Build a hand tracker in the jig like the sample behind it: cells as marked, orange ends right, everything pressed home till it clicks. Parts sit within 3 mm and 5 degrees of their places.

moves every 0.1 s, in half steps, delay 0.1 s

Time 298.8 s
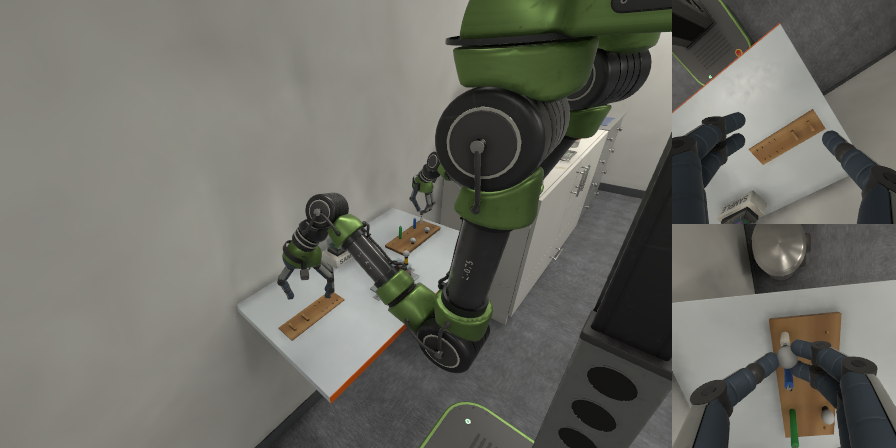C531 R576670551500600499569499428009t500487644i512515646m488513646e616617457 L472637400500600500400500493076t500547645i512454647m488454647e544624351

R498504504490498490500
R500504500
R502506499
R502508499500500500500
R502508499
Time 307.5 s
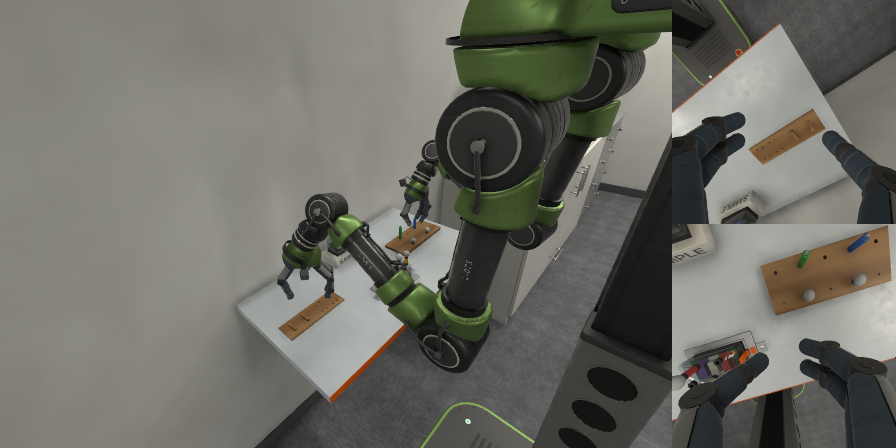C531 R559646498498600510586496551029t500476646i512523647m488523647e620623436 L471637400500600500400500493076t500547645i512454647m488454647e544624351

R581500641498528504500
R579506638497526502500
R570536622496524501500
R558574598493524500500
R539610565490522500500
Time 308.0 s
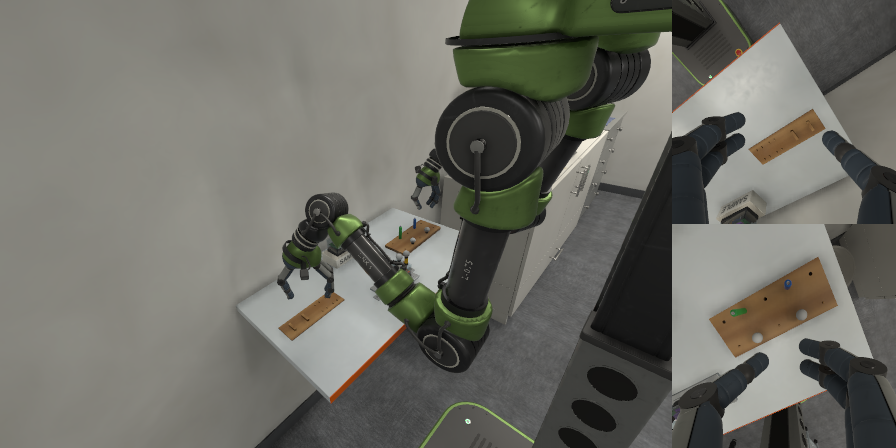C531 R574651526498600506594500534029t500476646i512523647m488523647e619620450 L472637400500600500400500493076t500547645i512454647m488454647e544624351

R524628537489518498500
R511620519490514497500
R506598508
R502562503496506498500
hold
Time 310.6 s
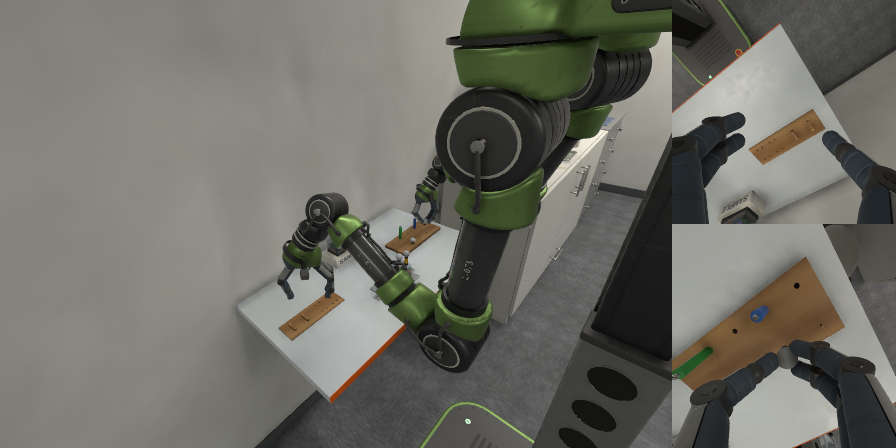C531 R573669535500600500597500525009t500487644i512514646m488513646e617617457 L472637400500600500400500493076t500547645i512454647m488454647e544624351

R454474545
R469496529
R483504514
hold
hold
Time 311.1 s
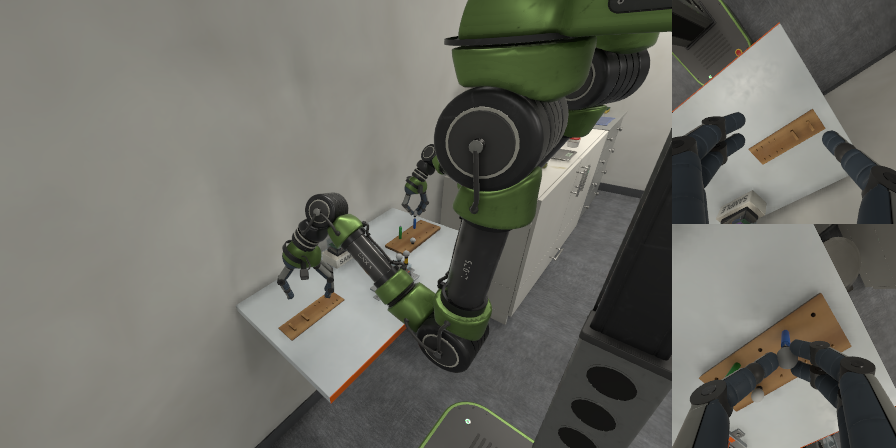C531 R567666542500600500597500525009t500487644i512514646m488513646e613613465 L471637400500600500400500493076t500547645i512454647m488454647e544624351

hold
hold
R500500500501500492500
R497500500501500484500
R497502500501500484500
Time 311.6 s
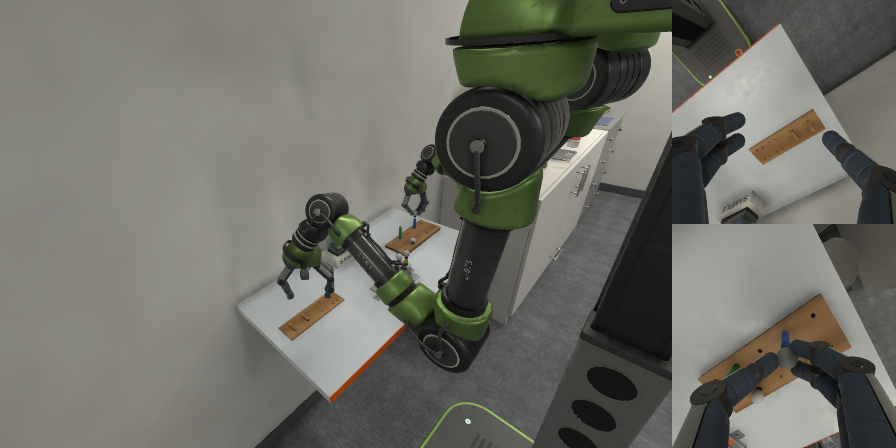C531 R567667542503600501597497525009t500487644i512514646m488513646e612613465 L472637400500600500400500493076t500547645i512454647m488454647e544624351

R499502498
R500506497
R500508497
R500510497
R502510499
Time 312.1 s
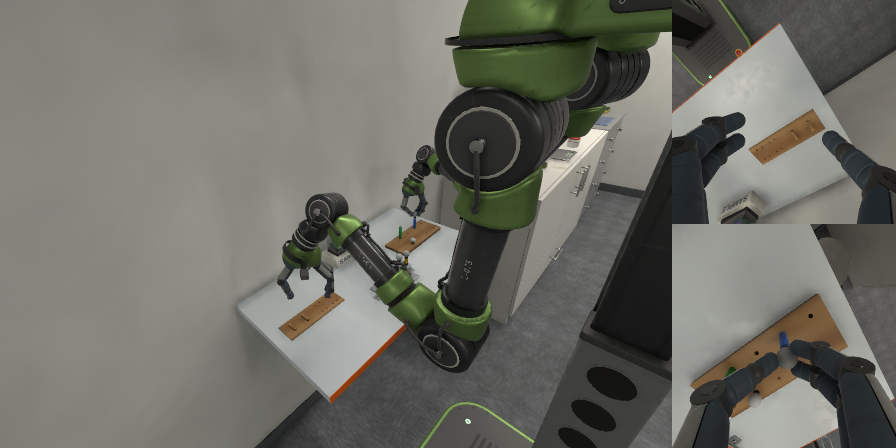C531 R567668542507600501597493525009t500487644i512514646m488513646e611613465 L472637400500600500400500493076t500547645i512454647m488454647e544624351

hold
hold
R500502497
hold
hold
R502506499t500518491i500482492m500484494
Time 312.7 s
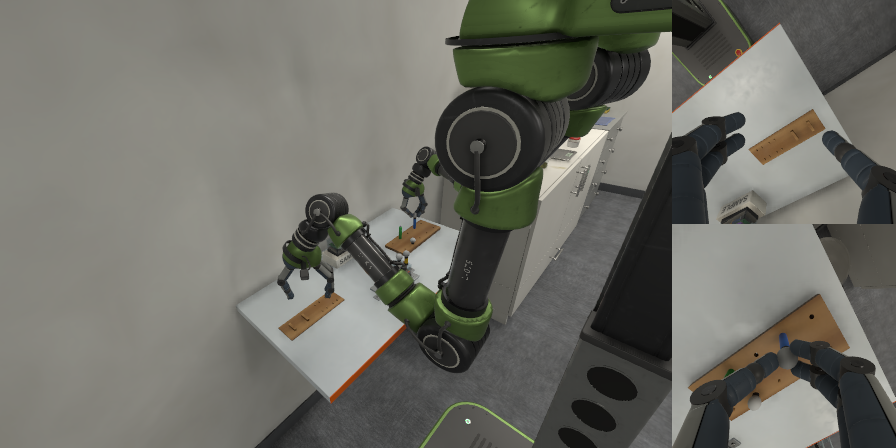C531 R567669542507600501597493525009t500487644i512514646m488513646e611613465 L472637400500600500400500493076t500547645i512454647m488454647e544624351

R502512499t500521490i500480491m500483493
R502518499m500482493
R502524496i500480491
hold
Rt500522489i500481492
R503522498497500500500
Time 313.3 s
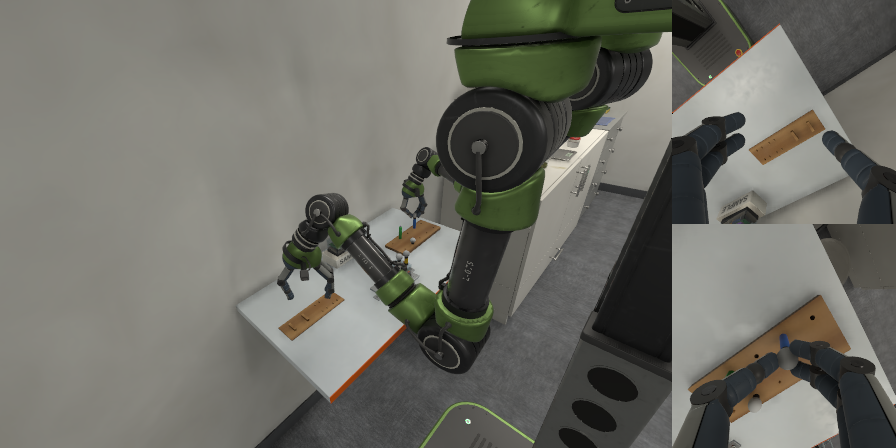C531 R566670542507600502597493525008t500488643i512514646m488513645e611612466 L472637400500600500400500493076t500547645i512454647m488454647e544624351

hold
hold
hold
R504488495
R503458490
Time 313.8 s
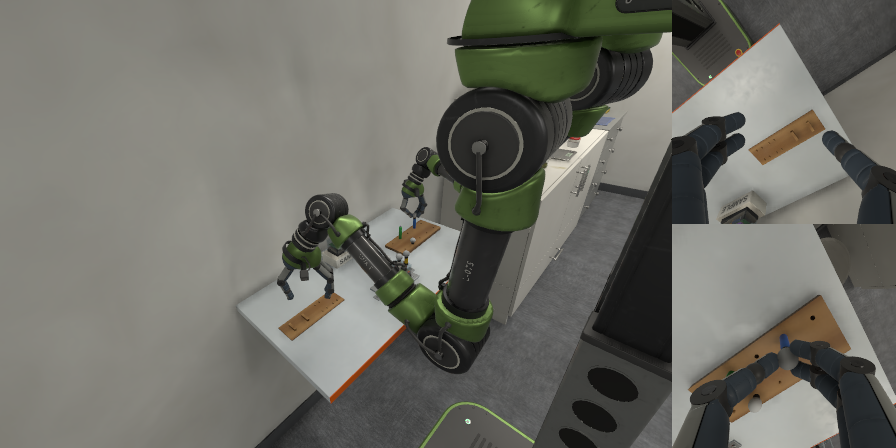C531 R566670542508600501597492525008t500488643i512514646m488513645e611612466 L471638400500600500400500493076t500547645i512454647m488454647e544624351

R501434470500498500500
R497420441501494502500
R489416402503490500500
R478416373503486500500
R462424358501482502500
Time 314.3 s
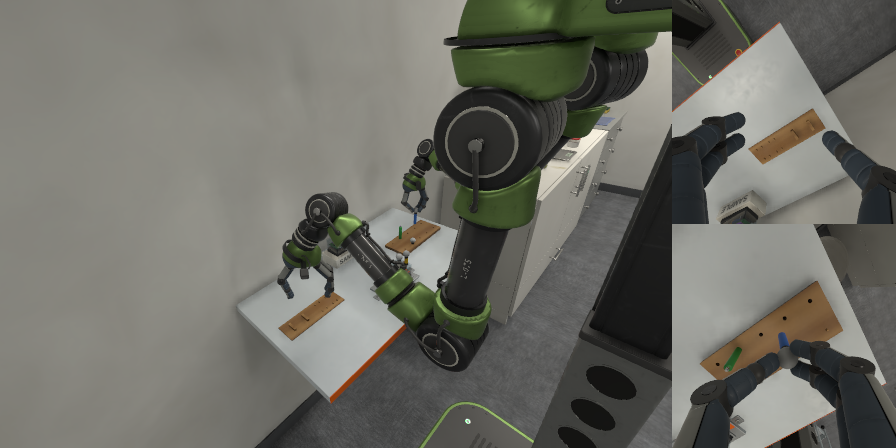C531 R565657532507600502596493528008t500488643i512514646m488513646e613617456 L472637400500600500400500493076t500547645i512454647m488454647e544624351

R447440351501480502500
R434454350501478502500
R427462350501478502500
R426464349498476501500
R426464349498474501500
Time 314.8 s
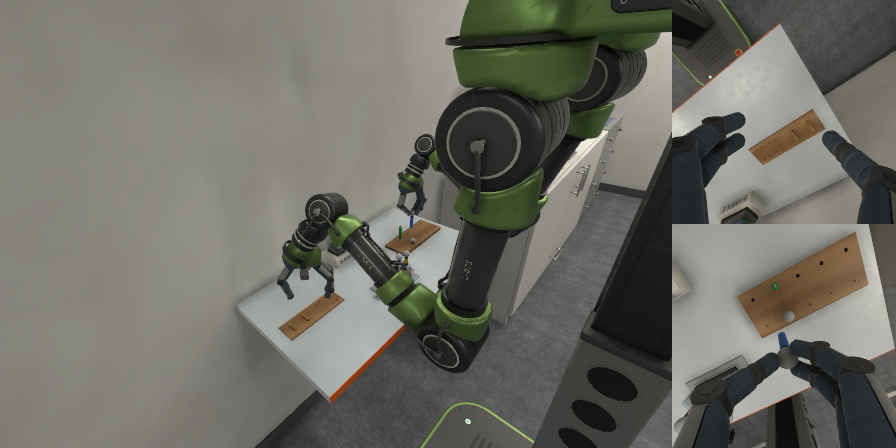C531 R553645502506600505591493542008t500488643i512514646m488513646e614622441 L471637400500600500400500493076t500547645i512454647m488454647e544624351

R425466347498474501500
R423466348498474501500
R422468350498476501500
R422468350496476501500
R423472348496478501500
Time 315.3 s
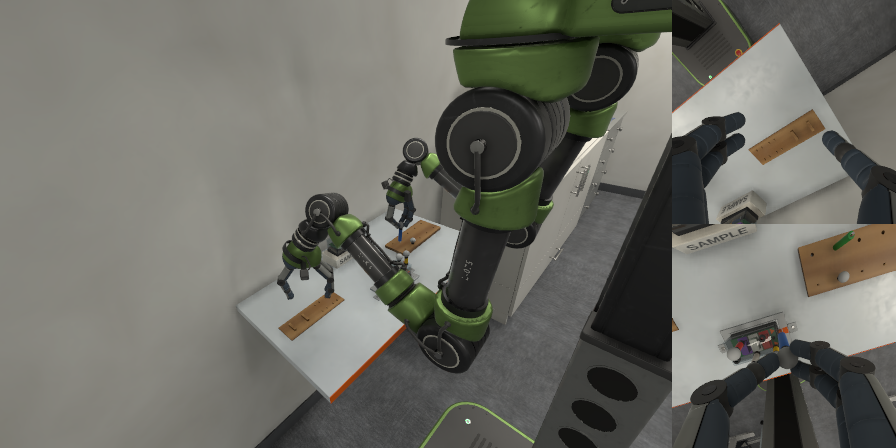C531 R538638471505600506582493557008t500488643i512514646m488513646e612622434 L471637400500600500400500493076t500547645i512454647m488454647e544624351

R429482356497478500500
R452526399497482500500t500521489m500482491
R481572450498484497500
R505594489498490497500
R514584509
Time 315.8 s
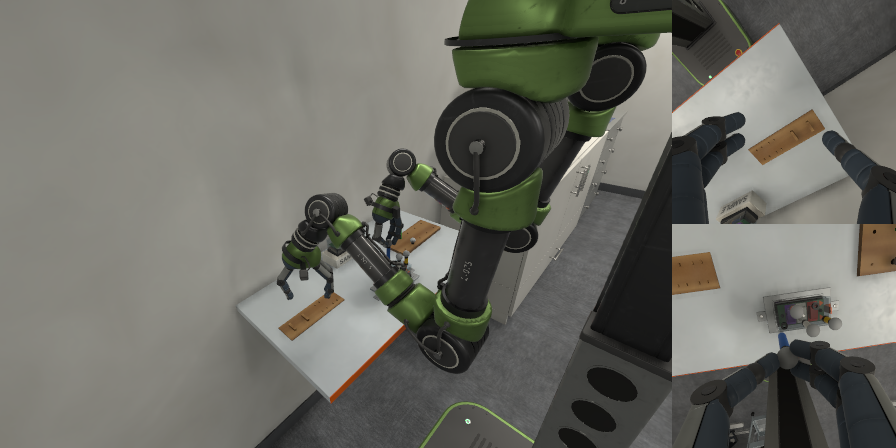C531 R527642449506600505573492568008t500488643i512514646m488513646e611622430 L471638400501600500400501493076t500547645i512454647m488454647e544624351

R513554511
R507528507
hold
hold
hold
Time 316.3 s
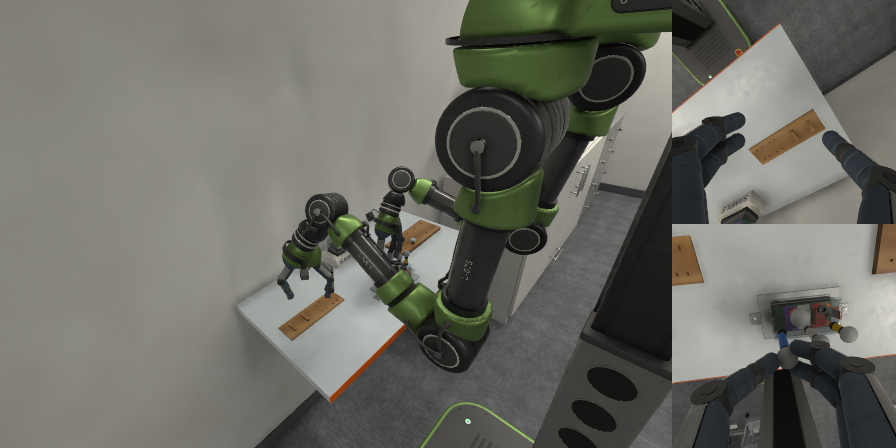C531 R529651451506600505572492569008t500488643i512514646m488513646e614623429 L471637400500600500400500493076t500547645i512454647m488454647e544624351

hold
R503498500
hold
R504498502
hold
R503498500
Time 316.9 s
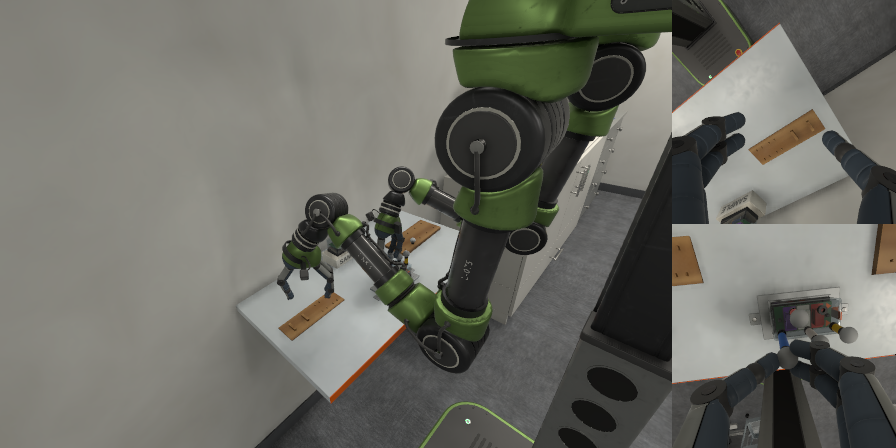C531 R529651451506600505572492569008t500488643i512514646m488513646e614623429 L471638400500600500400500493076t500547645i512454647m488454647e544624351

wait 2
R500500497500498497500
R502500496502498496500
R502502496
R500504497
R502506499502500499500
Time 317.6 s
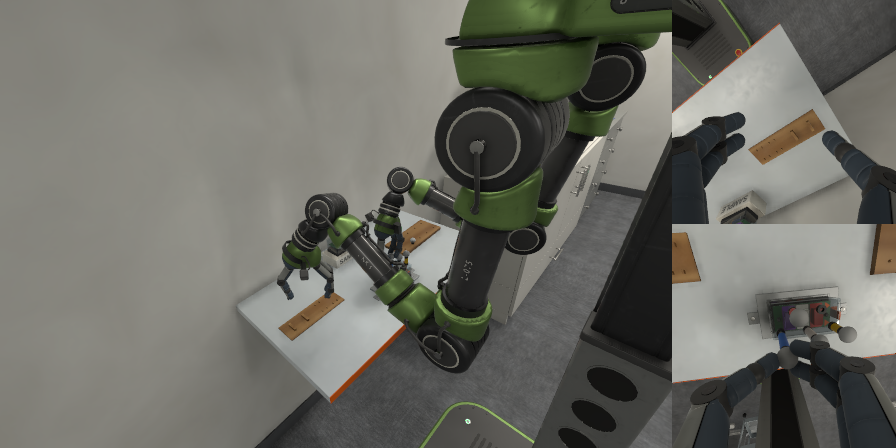C531 R529652451508600506571490570008t500488643i512514646m488513646e613623429 L471638400500600500400500493076t500547645i512454647m488454647e544624351

R502510499
R502512499
R502512499
R503508500
hold
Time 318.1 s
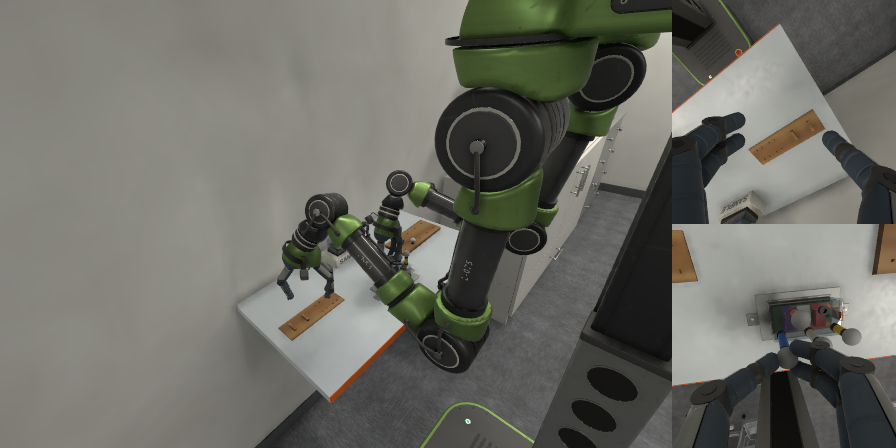C531 R529654451508599506571490570008t500488643i512514646m488513646e613623429 L471638400500600500400500493076t500547645i512454647m488454647e544624351

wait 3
R502502499
hold
hold
R503502498
hold
hold
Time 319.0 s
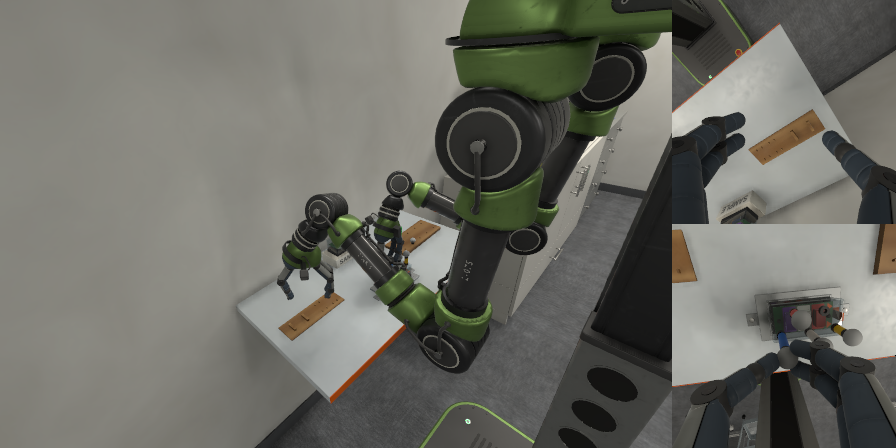C531 R529654451508599506571490570008t500488643i512514646m488513646e613623429 L471638400500600500400500493076t500547645i512454647m488454647e544624351

R502510499
R502520499
R502528499
R504536499
hold
hold
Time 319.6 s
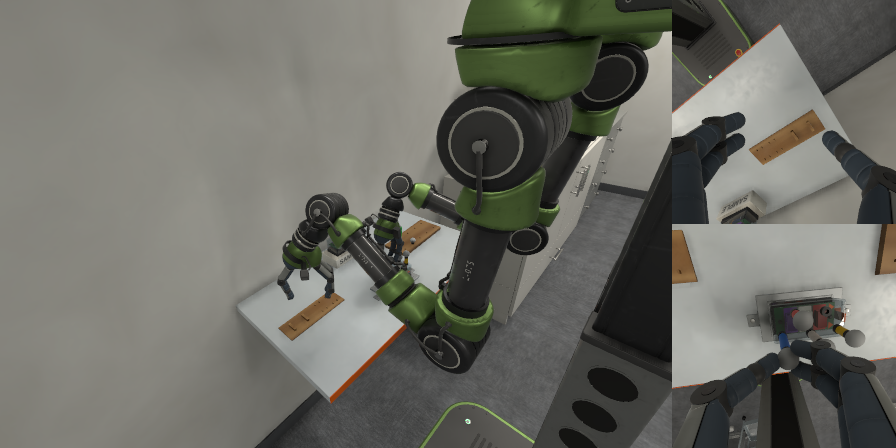C531 R528655450507600507571490570008t500489642i512515646m488514645e613623429 L472637400500600500400500493076t500547645i512454647m488454647e544624351

R506532501
hold
hold
hold
R506518501t500510496i500489497m500490497
R506504501t500500501i500499500m500499500
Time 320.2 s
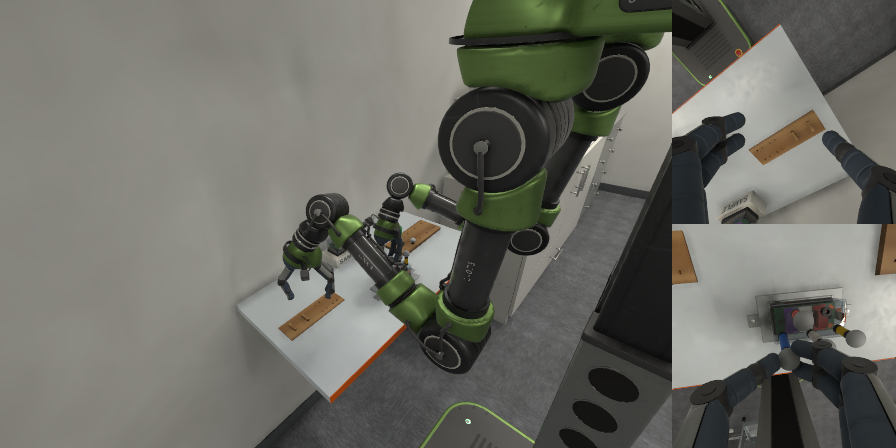C531 R529655450508599507571490569009t500489642i512515646m488514645e613623429 L472637400500600500400500493076t500547645i512454647m488454647e544624351

R504498502t500499500i500501500m500501500
R504490502t500498500i500503500m500503500
R504474499t500497500i500504500m500504500
R506458501t500497500i500504500m500504500
R510454510498502501500m500502500
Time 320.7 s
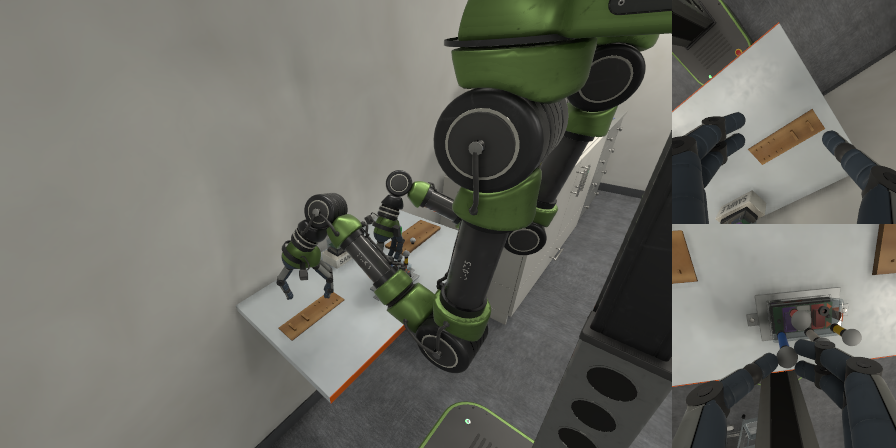C531 R529652451508599506571490570017t500485643i512520646m488518645e613623429 L471638400501600500400500493076t500547645i512454647m488454647e544624351

R516462526498504501500t500495501i500502500m500502501
R526474550498506501500t500494502i500502501m500503501
R537484572498510501500t500494502m500503501
R549490595498514501500
R558496616500520503500t500497501
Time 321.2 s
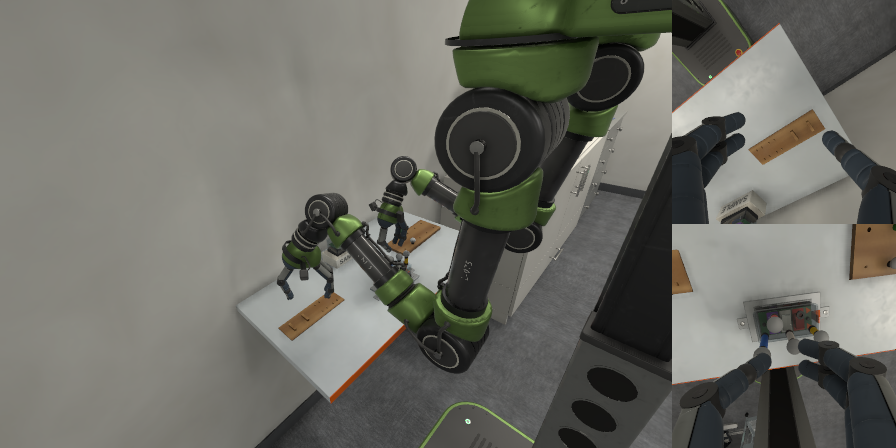C531 R534646462508600504575491566027t500478645i512522647m488522646e613623432 L471638400501600500400501493076t500547645i512454647m488454647e544624351

R567498631498524504500
R574500644499530506500
R578500650499532506500
R580500652499534506500
R576504647499532506500
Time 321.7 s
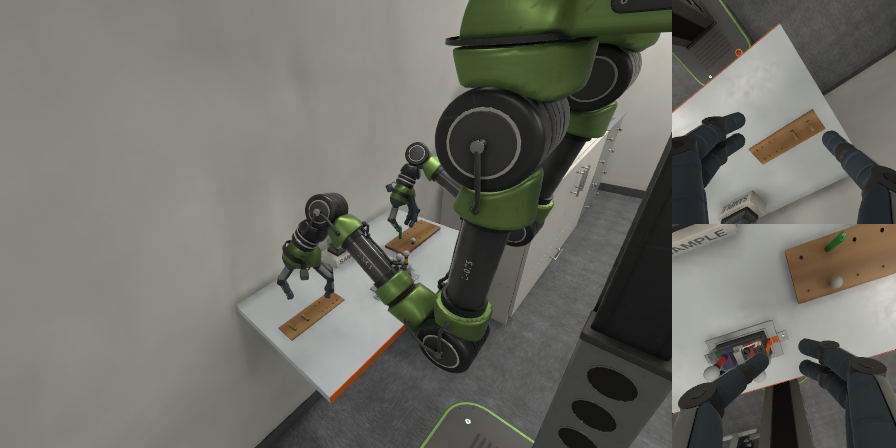C531 R548646491504600501587496549029t500476645i512523647m488522646e614622439 L471637400500600500400500493076t500547645i512454647m488454647e544624351

R571516636501530504500
R555546604501528504500
R537578569500524503500
R521596536500520503500
R511600519501516502500
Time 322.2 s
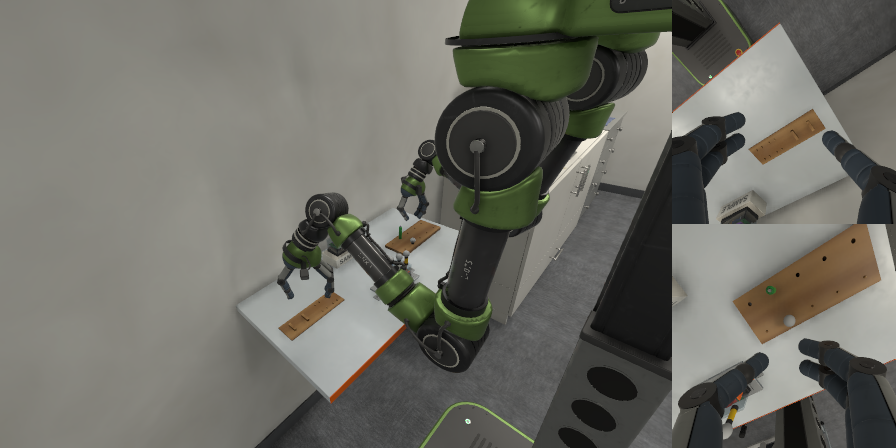C531 R559657512501600499595499532029t500476645i512523647m488522646e616621445 L472637400500600500400500493076t500547645i512454647m488454647e544624351

R506590508502512503500
R506580505502510503500
R505564504
R504550502501504502500
R503530500
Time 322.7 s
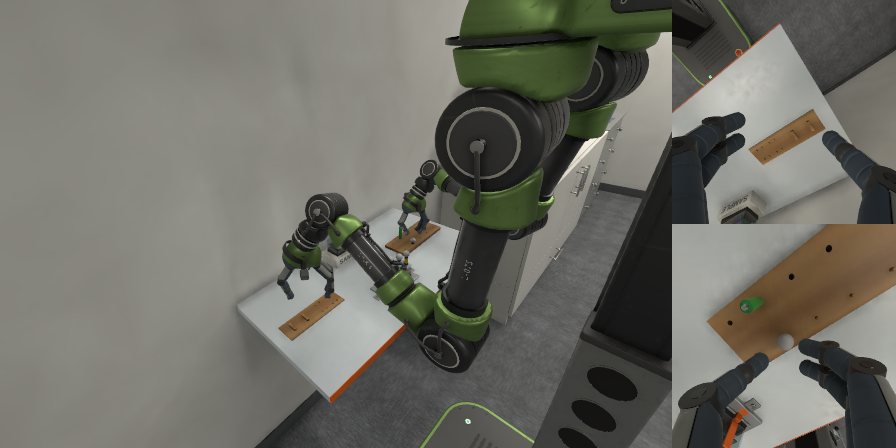C531 R560673514500600499597501525029t500476645i512523647m488522646e618622442 L471637400500600500400500493076t500547645i512454647m488454647e544624351

R502516499
hold
R500500497
hold
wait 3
R500498497
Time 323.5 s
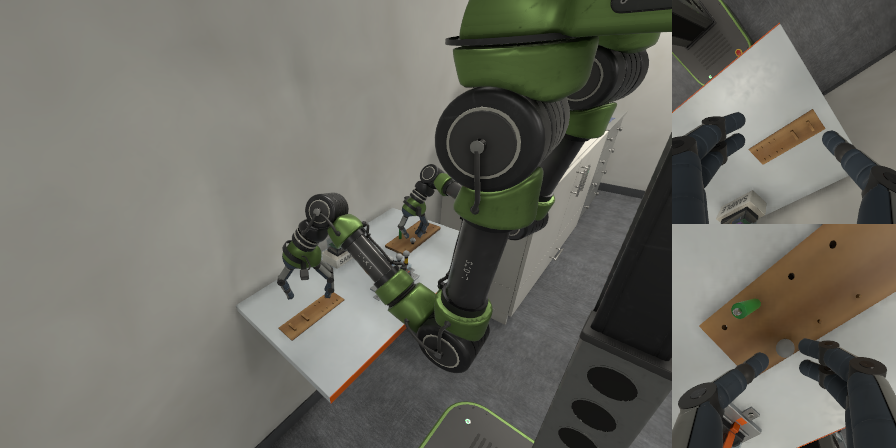C531 R560675514499600500597501525029t500476645i512523647m488522646e618622442 L471637400500600500400500493076t500547645i512454647m488454647e544624351

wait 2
R500514497502502499500
R499530498t500504500i500496500m500497501
R499534498t500505500i500495500m500496501
R500526500t500505500i500495500m500496500
R502514499t500505500i500495500m500494500
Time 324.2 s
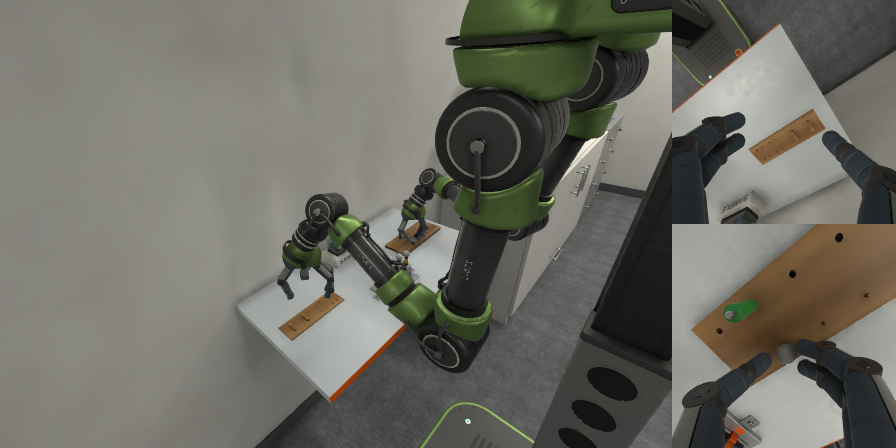C531 R559680514500600500597500524021t500481645i512518647m488519647e618622442 L471637400500600500400500493076t500547645i512454647m488454647e544624351

Rt500501500i500499500m500498500
Rt500505499i500496499m500495499
Rt500502500i500497500m500497500
Rt500506498i500495498m500495498
Rt500510496i500492497m500492497
